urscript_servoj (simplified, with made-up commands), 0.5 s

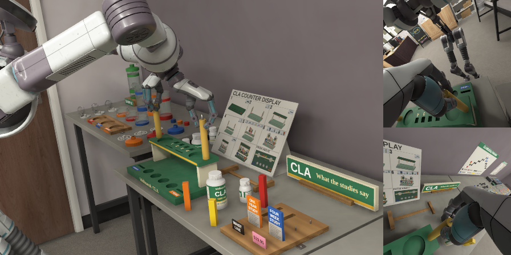R joints 142 29 -125 114 72 -79 122, 703 -92 267, 1 1 -100, 80 -60 0, 14, tips 22 41 153, 34 75 154, 10 75 154. L joints 123 54 -103 98 131 -93 -106, 606 262 266, 1 -1 -100, 84 54 0, 11, tips 31 -41 153, 33 -76 155, 8 -70 153. Torso joints 481. Base. Camera 269 -1640 744, 24 93 -29, 96 -28 -10
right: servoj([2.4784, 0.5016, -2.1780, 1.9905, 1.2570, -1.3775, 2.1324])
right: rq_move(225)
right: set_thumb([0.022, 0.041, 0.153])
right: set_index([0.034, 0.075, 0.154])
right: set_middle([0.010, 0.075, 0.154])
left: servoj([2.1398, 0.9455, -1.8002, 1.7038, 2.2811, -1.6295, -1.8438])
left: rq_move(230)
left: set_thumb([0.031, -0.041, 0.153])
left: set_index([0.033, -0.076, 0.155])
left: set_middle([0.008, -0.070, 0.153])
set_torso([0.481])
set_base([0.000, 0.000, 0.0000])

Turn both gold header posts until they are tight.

right: servoj([2.4141, 0.3507, -2.1335, 1.7557, 1.6269, -1.6968, 2.6584])
right: rq_move(255)
right: set_thumb([0.025, 0.069, 0.142])
right: set_index([0.031, 0.063, 0.150])
right: set_middle([0.008, 0.061, 0.148])
left: servoj([2.1401, 0.9255, -1.7999, 1.6960, 2.2746, -1.6698, -1.8725])
left: rq_move(255)
left: set_thumb([0.017, -0.066, 0.143])
left: set_index([0.031, -0.058, 0.148])
left: set_middle([0.008, -0.063, 0.149])
set_base([0.000, 0.000, 0.0003])
